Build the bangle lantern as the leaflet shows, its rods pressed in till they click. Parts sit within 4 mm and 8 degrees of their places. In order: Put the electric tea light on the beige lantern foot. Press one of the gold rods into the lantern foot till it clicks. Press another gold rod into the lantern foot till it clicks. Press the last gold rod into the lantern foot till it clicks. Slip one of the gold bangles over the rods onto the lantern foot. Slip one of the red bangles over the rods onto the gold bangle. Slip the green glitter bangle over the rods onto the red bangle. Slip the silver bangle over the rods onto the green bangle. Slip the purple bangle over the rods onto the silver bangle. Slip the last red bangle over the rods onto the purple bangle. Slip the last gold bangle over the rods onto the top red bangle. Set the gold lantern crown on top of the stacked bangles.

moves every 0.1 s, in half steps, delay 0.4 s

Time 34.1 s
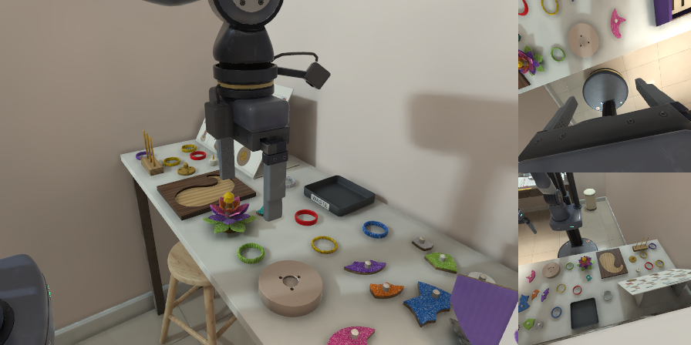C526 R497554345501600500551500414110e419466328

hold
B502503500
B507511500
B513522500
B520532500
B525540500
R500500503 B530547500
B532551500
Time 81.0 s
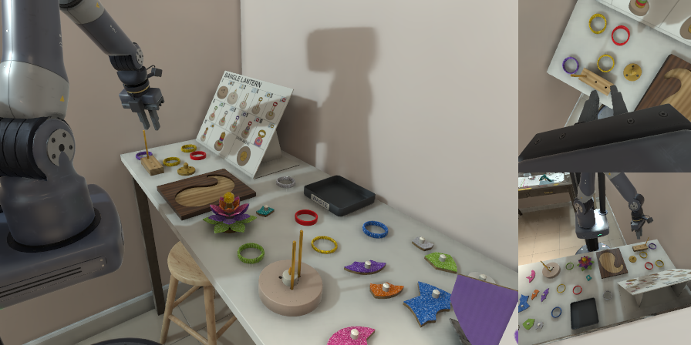C526 R414583508507594533598500479024e403471426

R490508513
R498506501
hold
hold
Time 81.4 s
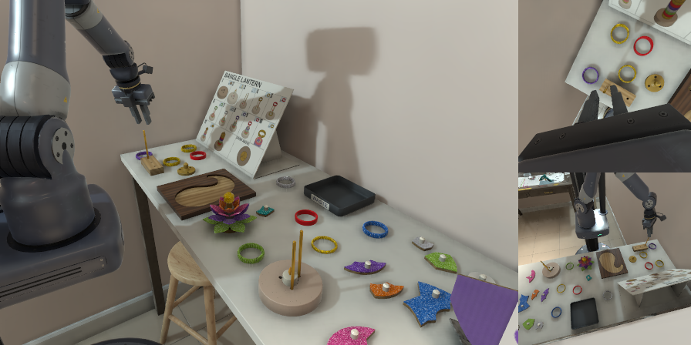C526 R405584521507594533598500479024e400476435

hold
hold
hold
R504500495
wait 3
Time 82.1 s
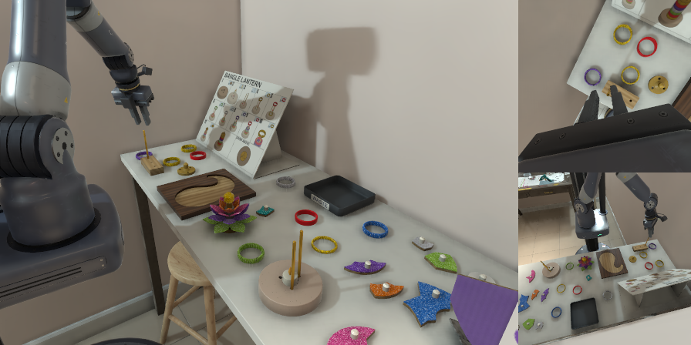C526 R405585521507594533598500479024e400476436

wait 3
R500526497
R500554497
R502556499
R502544499500500500476
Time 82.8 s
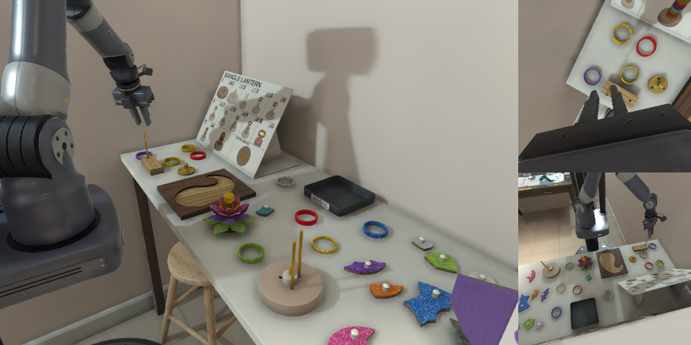C526 R405585521507594533598500479024e400476436

R500526497
R500512497
hold
hold
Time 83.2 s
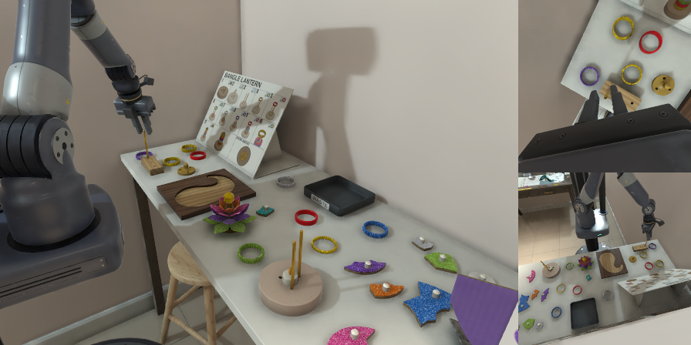C526 R405595521507594533598500479023e400480443

R500492497
R500480497
R500466497
R501458494
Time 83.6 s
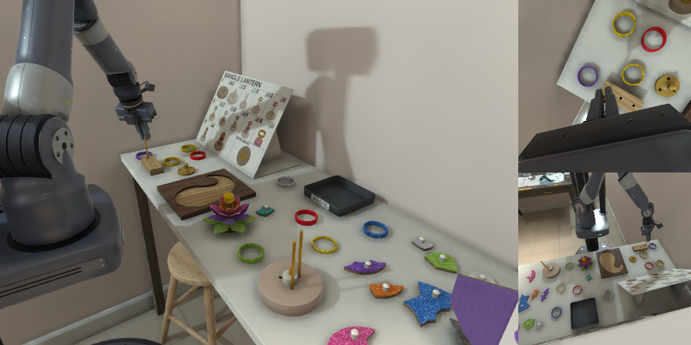C526 R405598521507594533598500479005e400481443

R509462473500506500500
R518470445500516500500
R526482419502524499500
R531492403500528500500
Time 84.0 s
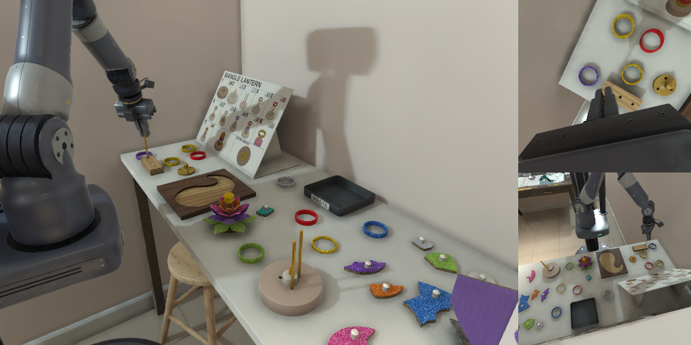C526 R405593520507594533598500479005e400478439

R532498397500530500500
R532498394499530498500
R532498394499530498500
R533498396500530500500
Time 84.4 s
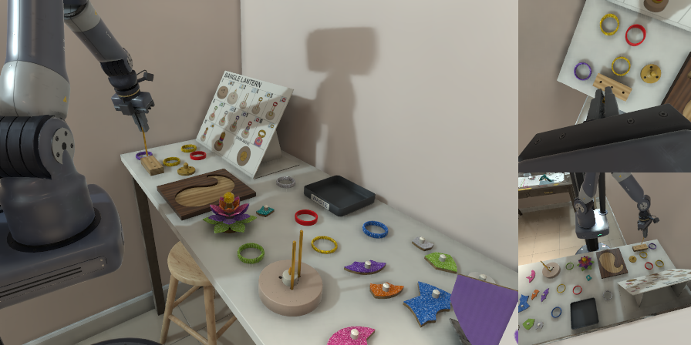C526 R409588507511594533594500467005e401471427

R533498399500530500500
R533498396498530501500
R538498395497532500500
R542498397499532498500
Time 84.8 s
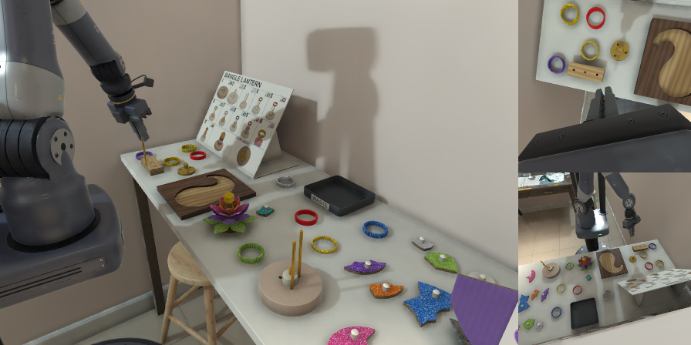C526 R416587484519594529584500446005e401466412

R544498403499532498500
R547498400500532500500
R552498404500532500500
R556498406499532498500
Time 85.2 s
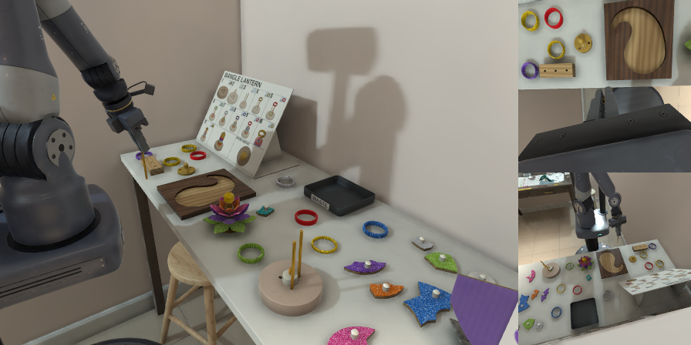C526 R424587462524594524569500428005e400464397

R561498409497532500500
R565498411497532500500
R569498416499532498500
R573498418499532498500
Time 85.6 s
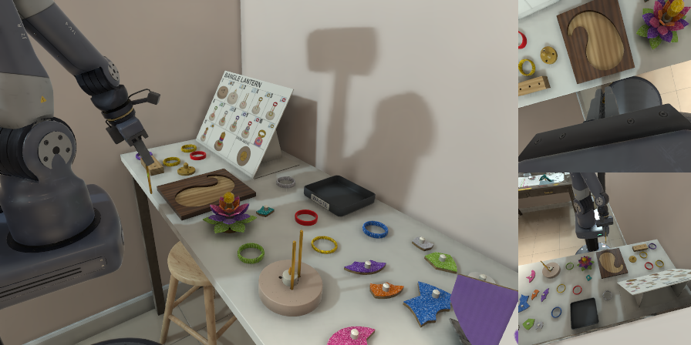C526 R435587441529594518550501414005e396464384

R576498421499532498500
R581496425499532498500
R586496428499532498500
R589498429499532498500
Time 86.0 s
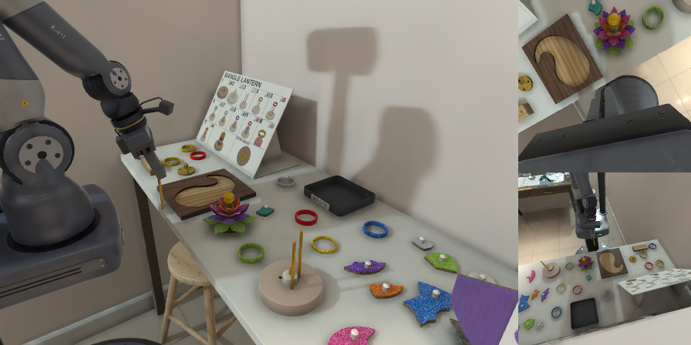C526 R449587422532594510528501404005e391464384

R591498432497532500500
R592498436498530501500
R592498439500530500500
R593498438499530498500
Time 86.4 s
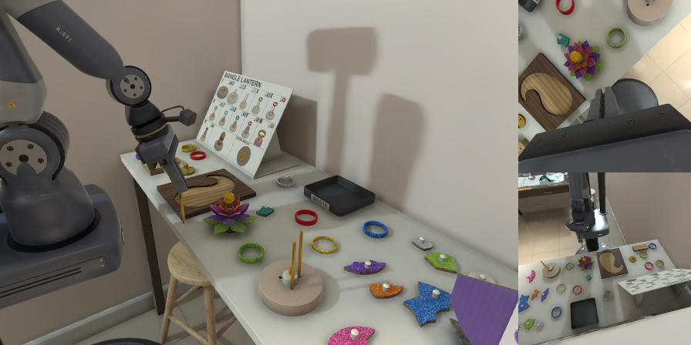C526 R465587406534594502504501400005e399464390

R593498438499530498500
R593498438499530498500
R592498439499530498500
R587500440499528498500
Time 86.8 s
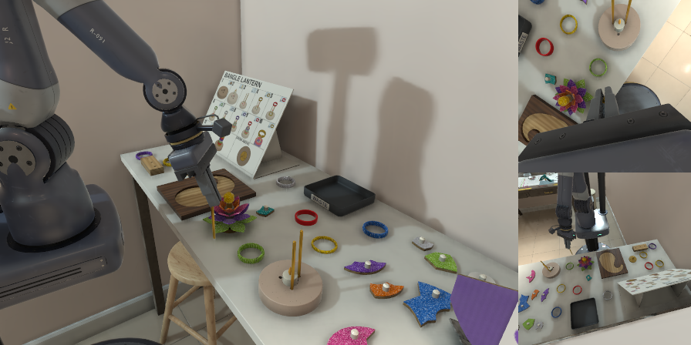C526 R482586393533594495484501401005e411464391

R569506452499522498500
R544510469500516500500
R523510484
R508508497
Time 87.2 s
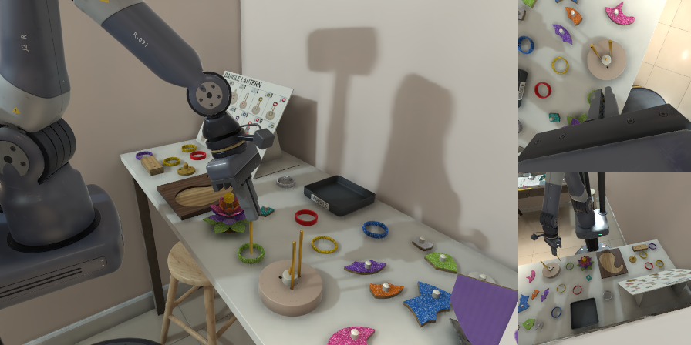C526 R504586378531594487459500409005e431469388

R500504500499500498500
hold
hold
hold
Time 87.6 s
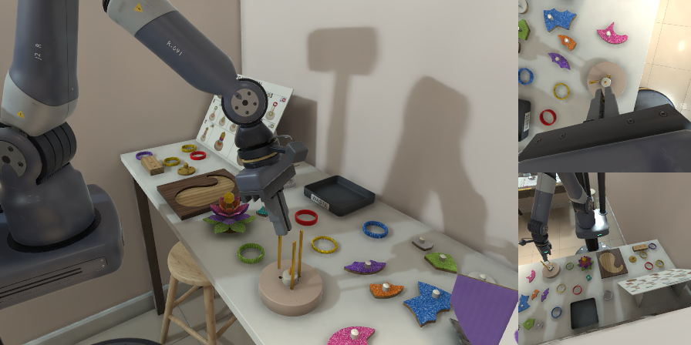C526 R512588372529594484450500413005e437472387

hold
R498500501
R497500502
hold
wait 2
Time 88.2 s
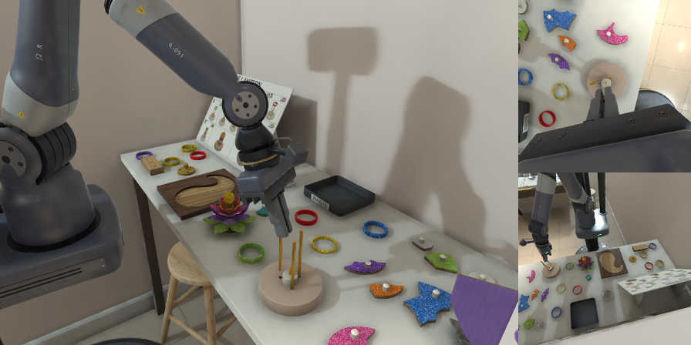C526 R512589372530594483450500413005e437472387

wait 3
R502508499
R505514496
R503514498
R500510500
R500510500
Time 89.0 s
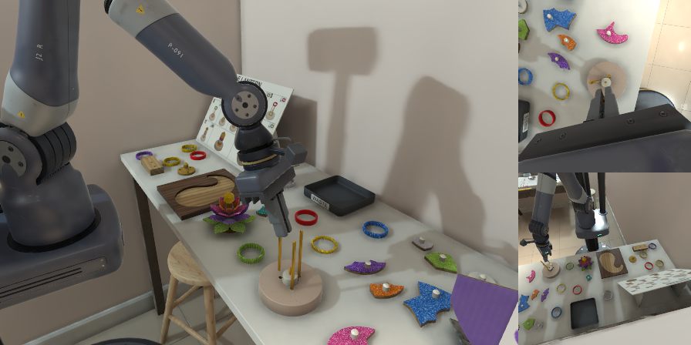C526 R512589372530594483450500413005e438472387

R499510498
R499510498
R497508500
R500504500
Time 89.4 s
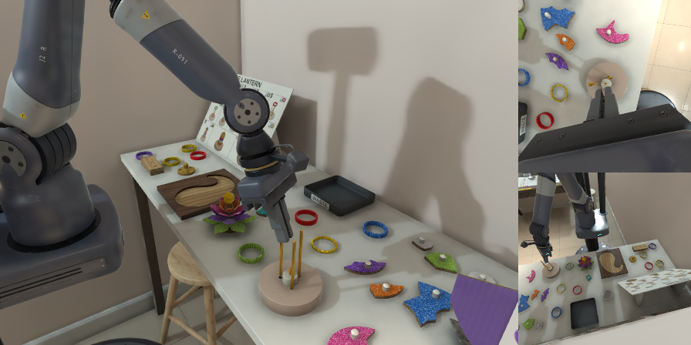C526 R513592372530594483450500413005e440473387

R500500500
hold
hold
R500508500
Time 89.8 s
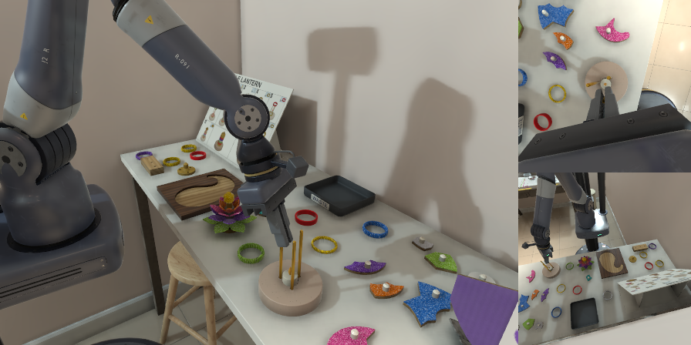C526 R513594372530594483450500413005e441474387

R500516500
R500518500
R502518499
R502520499
hold
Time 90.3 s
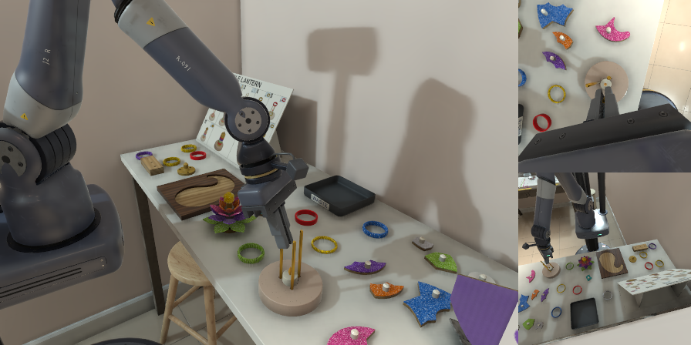C526 R513596372530594483450500413005e443475387

hold
R499512498
R497506500
R497500500
R497496500
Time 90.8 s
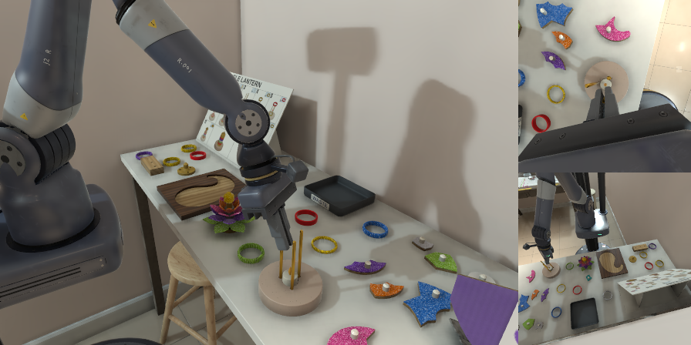C526 R513596372530594483450500413005e443475387

R497494500
hold
R500494500
hold
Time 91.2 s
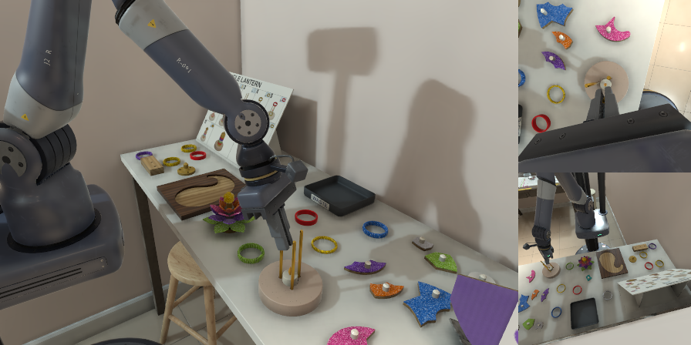C526 R513596372530594483450500413005e442475387

R500494500500500500512
hold
hold
hold
